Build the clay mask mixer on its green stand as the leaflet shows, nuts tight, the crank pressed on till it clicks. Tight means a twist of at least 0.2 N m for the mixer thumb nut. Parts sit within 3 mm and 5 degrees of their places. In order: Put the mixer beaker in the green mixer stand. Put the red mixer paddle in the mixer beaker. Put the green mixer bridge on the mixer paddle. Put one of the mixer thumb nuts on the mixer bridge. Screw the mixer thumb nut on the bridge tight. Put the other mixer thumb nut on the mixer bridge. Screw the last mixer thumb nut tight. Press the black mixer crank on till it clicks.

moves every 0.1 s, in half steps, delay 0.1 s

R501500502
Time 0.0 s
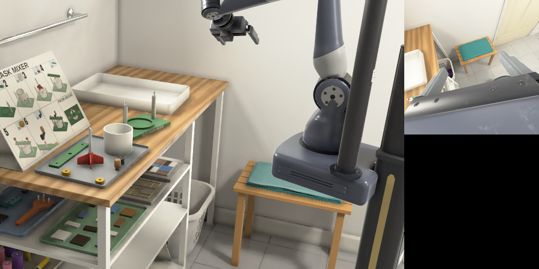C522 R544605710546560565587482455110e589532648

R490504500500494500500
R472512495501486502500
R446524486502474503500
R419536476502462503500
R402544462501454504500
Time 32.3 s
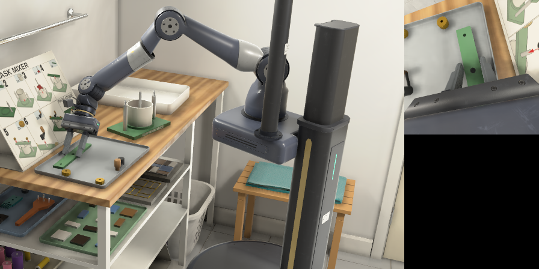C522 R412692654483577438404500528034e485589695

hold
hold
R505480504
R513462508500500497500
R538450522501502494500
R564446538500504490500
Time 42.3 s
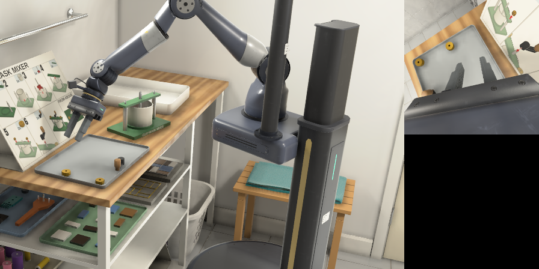C522 R413677644465578448417500556036e494572686

R503528397497500502500
R505524411497500502500
R505516435497500502500
R506510459
R505504482
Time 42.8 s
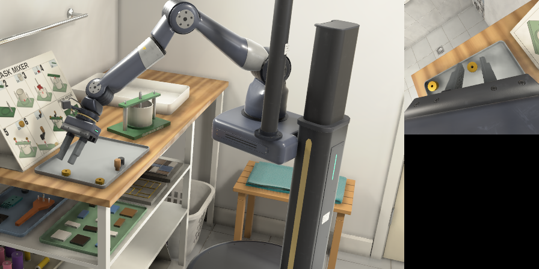C522 R414683623464577447417500556036e493579675

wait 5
R501498502
hold
R501498502
hold
hold
R501508502
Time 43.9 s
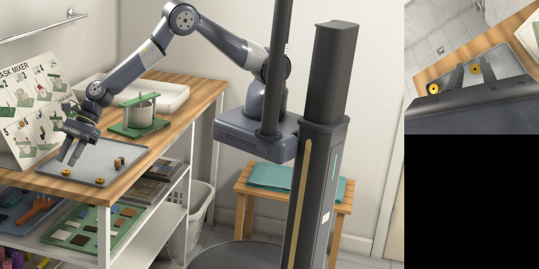C522 R414684622464577447417500556036e493580674

R501520502
R501526502
R501524502
R501524502
R501518502
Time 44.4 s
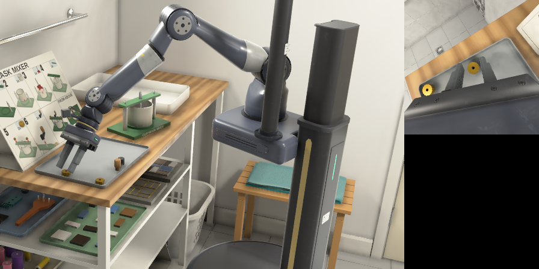C522 R414690622464577447417500556036e491584674

R503510500
hold
hold
R503498500500498500477
hold
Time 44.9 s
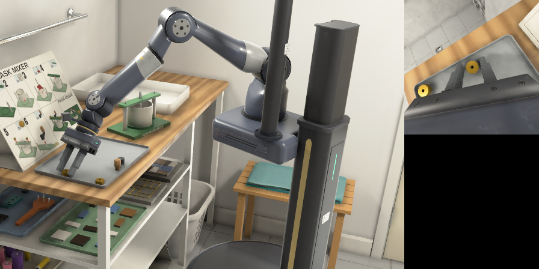C522 R414692622465577446417501556033e491585674

hold
hold
hold
hold
R501484504498502501500
R496470512498506501500
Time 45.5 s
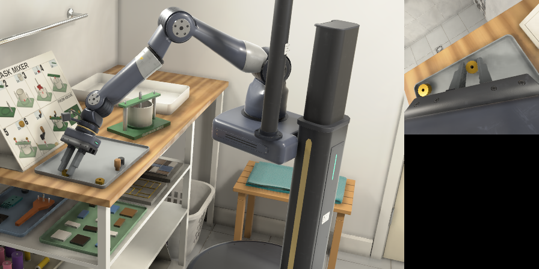C522 R414691622464576446417501556025e491585674

R493462535498514501500
R489460557498522501500
R485454579497530500500
R485454594497536500500
R491458602497538500500
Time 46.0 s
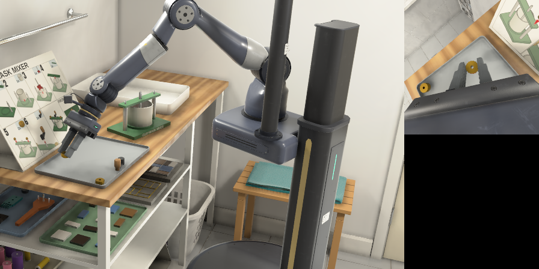C522 R410680639453575454432502573025e494574681

R498462604497538500500
R503464605498538501500
R509466606498540501500
R516468606497540500500
R522470604499538498500
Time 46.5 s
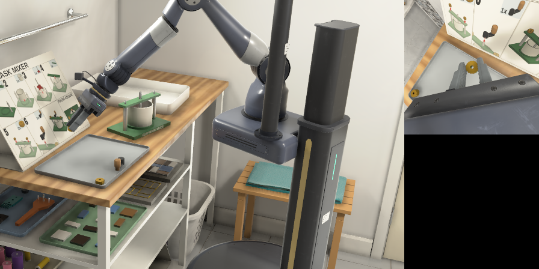C522 R411670667439574472463504593025e501562692

R528470605500538500500
R535472605500538500500
R543476602499538498500
R547478601499538498500
R551478596502536499500
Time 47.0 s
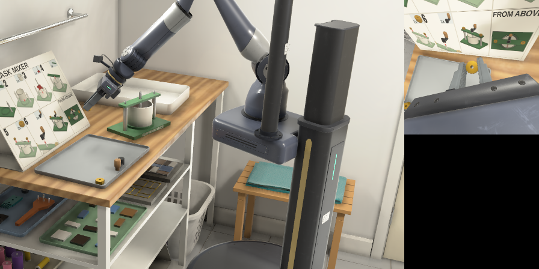C522 R420663695434575494497505600025e511552700

R559480593502536499500
R565482591502538499500
R569484591502538499500
R573486586500536497500
R578486582500536497500
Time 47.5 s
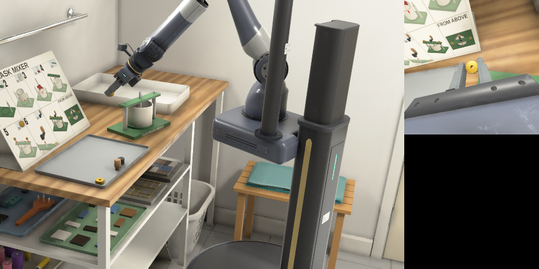C522 R437658720437575517531505595025e522543706

R583488576502536496500
R588488573503536498500
R590490569503536498500
R588494563502534496500
R580498551502530496500
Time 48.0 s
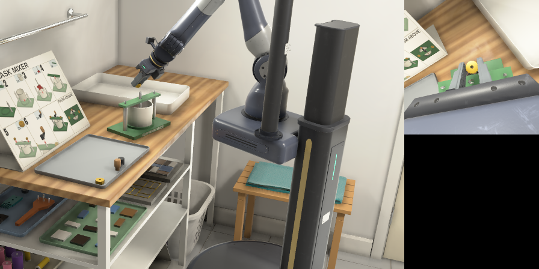C522 R459655739448576538560502580025e534538709

R568502540503524498500
R545510525502516499500
R524516513
hold
R503502500500502500500
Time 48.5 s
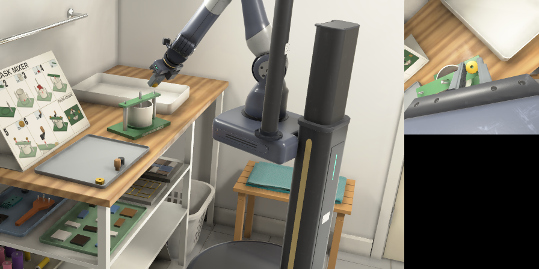C522 R470657745454577545570500571025e535537710

hold
hold
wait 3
R503502500
hold
hold
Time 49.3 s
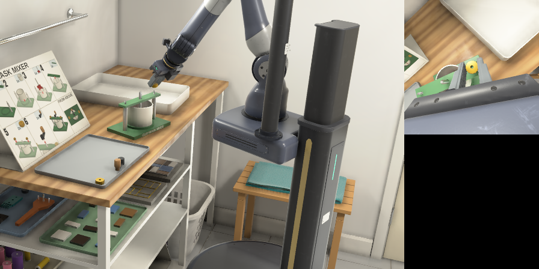C522 R470657745454577545571500571025e535537710

R500498500
hold
R501502502
R503506500
R503508500
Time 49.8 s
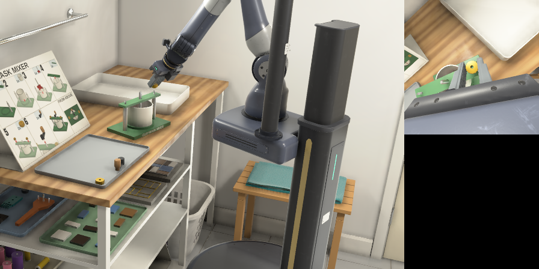C522 R470658745454577545571501571025e534537710

R501508502
R501508502
R501510502
R502510499
R502508499
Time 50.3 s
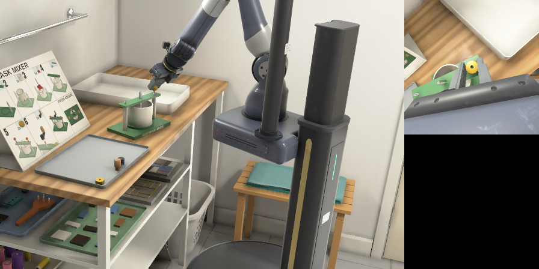C522 R470661745454577545571500571025e531539711

R500508500
R501510502
R501510502
R500508500
R500498500
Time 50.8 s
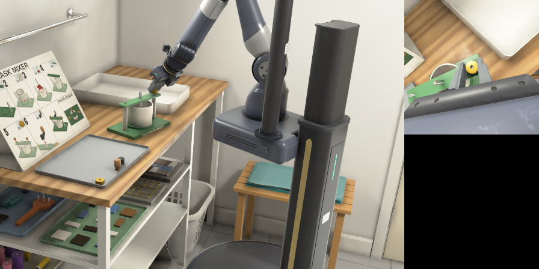C522 R470663745454576545571500571025e529540711

hold
hold
hold
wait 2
R500498500500500500512
hold
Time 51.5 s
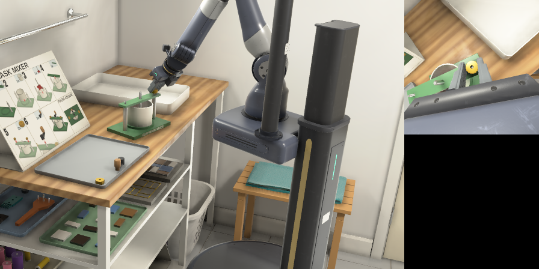C522 R470663745455577545571500571028e529540711

hold
hold
R503500500497500495500
R506500501489500488500
R506500501486500483500
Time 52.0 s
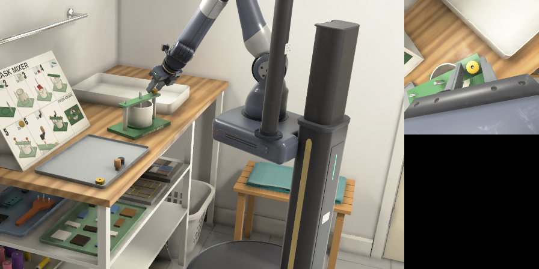C522 R470663745458580543571500571037e530539712

R504500499484498484500
R503500498485498486500
R503500500485498486500
R504500499484498484500
R505502497479496478500
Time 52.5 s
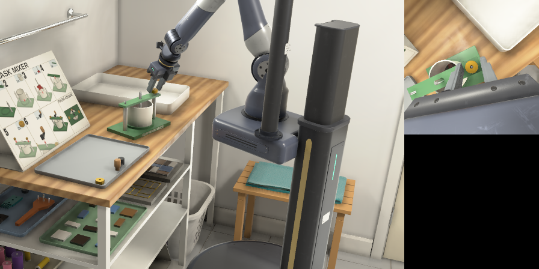C522 R470663745469590530570500572037e532539714

R505502497474494474500
R504502495472492471500
R504502495470490468500
R504502495472488471500
R503500498479490478500
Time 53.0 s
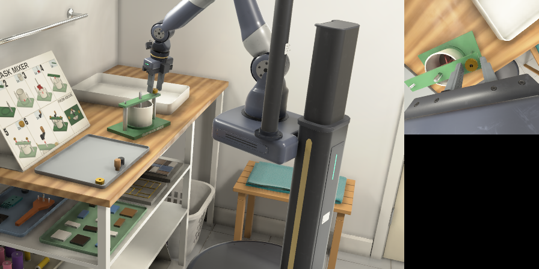C522 R471663744494600505564500577037e527542719

R503500500488494486500
R503500500
hold
hold
hold
R503500500
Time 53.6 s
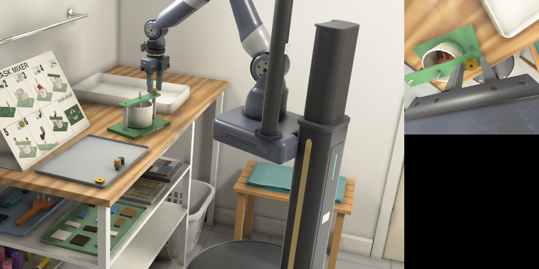C522 R471663744500600500562500579037e525544721

R503502500502500499483
R501502502
hold
hold
R503500500500508500500
R503500500501550502500
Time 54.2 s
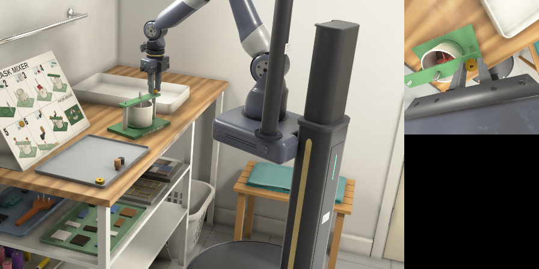C522 R471664744501600500562499578025e525544721

R503500500501592502500
R503500500500614500500
R503500500500616500500
R503500500500616500500
R503500500500616500500
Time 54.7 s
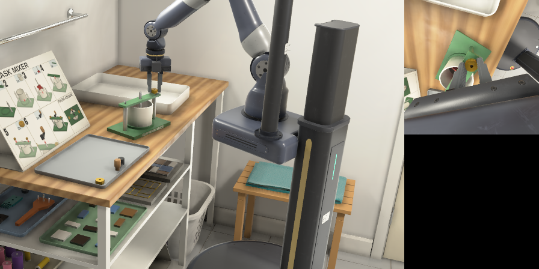C522 R471664744500600500600500499025e525544721

R503500500500616500500
R503500500500618500500
R503500500500620500500
R503502500500618500500
R503502500502616499500
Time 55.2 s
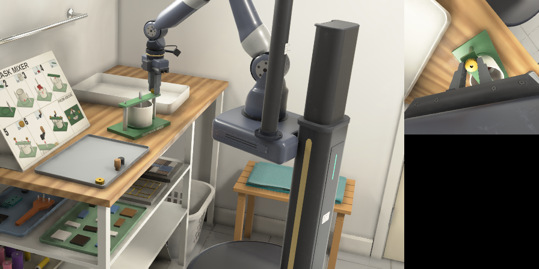C522 R471664744500600500544500410025e525544721

R503502500502616499500
R503502500501616502500
R503502500501618502500
R503502500500616500500
R503502500500618500500
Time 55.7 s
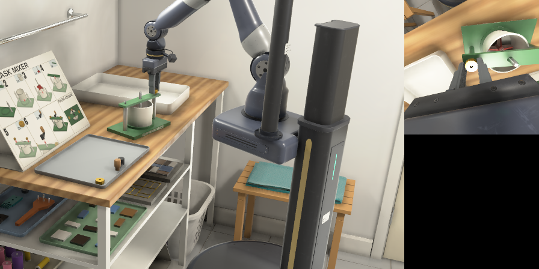C522 R471664744500600500441500420025e525544721

R503502500500618500500
R502502499500618500500
R502502499500618500500
R502502499500618500500
R502502499501618502500
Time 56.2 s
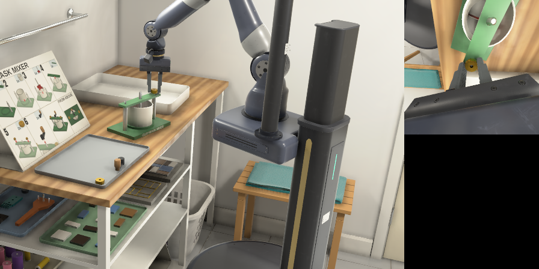C522 R471664744500600500402500517025e525544721

R502502499501616502500
R502502499500616500500
R502502499500616500500
R502502499500618500500
R502502499500610500510
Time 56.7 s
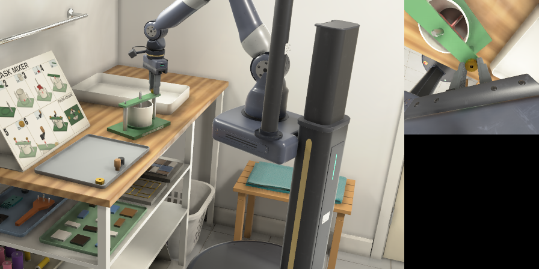C522 R471664744500600500471500596025e525544721

R502502499500572500507
R500500500501532502500
hold
R503498500500502500500
hold
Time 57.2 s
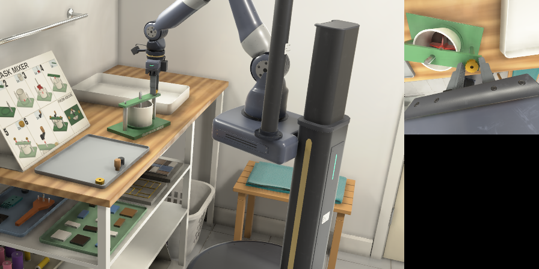C522 R471665744500600500515500599032e525544721

hold
hold
hold
R502500499500450500500
R502500499500402500500
R503498500500384500500
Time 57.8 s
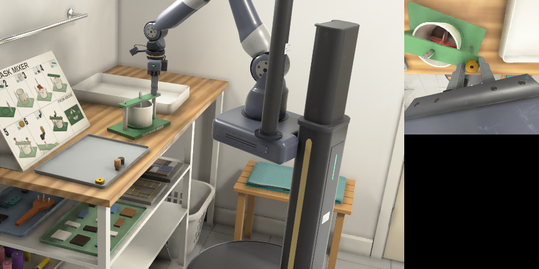C522 R471665744500600500480500598032e524544721

R501498502500382500500
R501498502500382500500
R503500500499382498500
R503500500499382498500
R502500499498384501500
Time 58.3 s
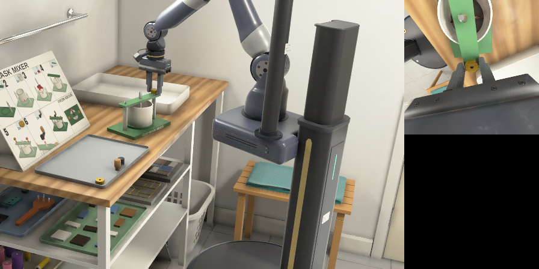C522 R471665744501600500404501527032e524544721

R502498499498382501500
R503498500500382500500
R501498502500382500500
R503498500499384498500
R503498500499382498500
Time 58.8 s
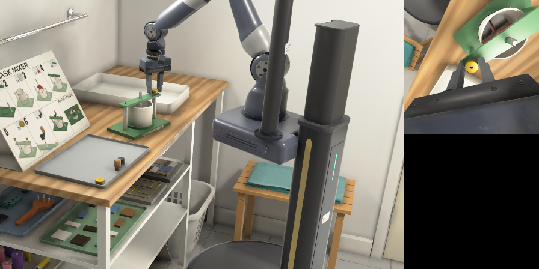C522 R471665744500600500433500426032e525544721

R500500500500384500500
R500500500500382500500
R503500500500382500500
R503498500500382500500
R503498500500384500500
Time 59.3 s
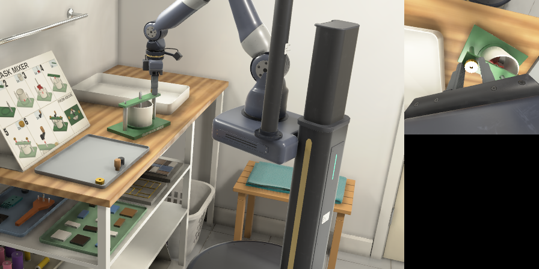C522 R471665744500600500536500407032e524544721

R502498499499382498500
R503500500499384498500
R503500500498382501500
R503498500498384501500
R500498500500384500500
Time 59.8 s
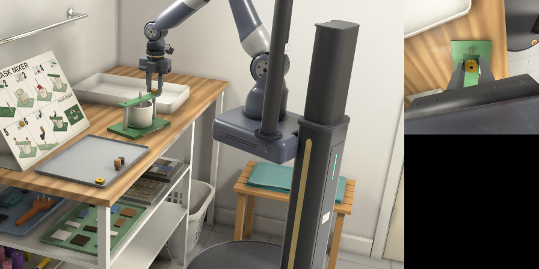C522 R471665744500600500599500490032e525544721

R500498500500382500500
R503500500500382500500
R503498500500392500488
R503498500500426500500
R500498500500476500500
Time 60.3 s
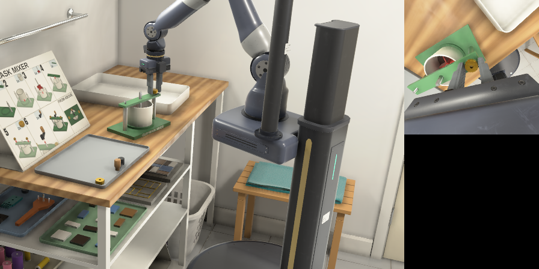C522 R471665744501600500565499576025e524544721

R503500500500540500500
R503500500501590502500
R503500500501612502500
R503500500500616500500
R503500500500618500500
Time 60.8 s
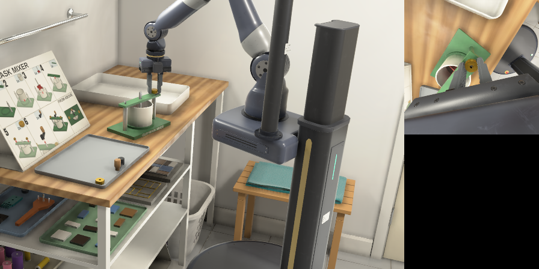C522 R471665744500600500599500511025e524544721

R503498500500618500500
R503498500500618500500
R503498500500618500500
R503498500500618500500
R503498500500616500500
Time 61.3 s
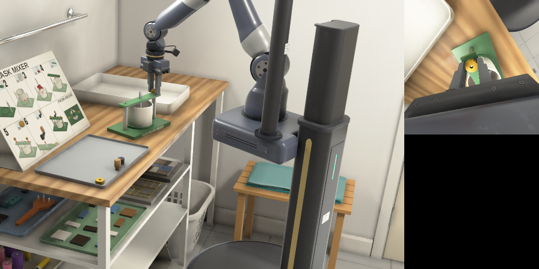C522 R471665744500600500555500416025e524544721

R503498500501618502500
R503498500503616500500
R503498500500618500500
R503498500500618500500
R503498500500616500500
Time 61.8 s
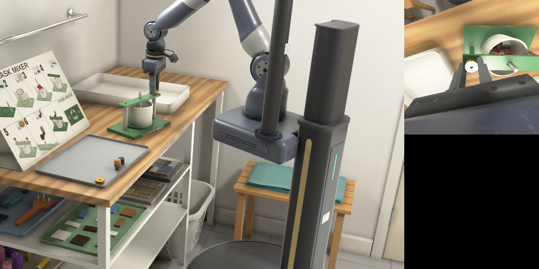C522 R471665744500600500450500413025e524544721

R503498500500618500500
R503498500501618502500
R502498499501616502500
R502498499500616500500
R502498499500618500500
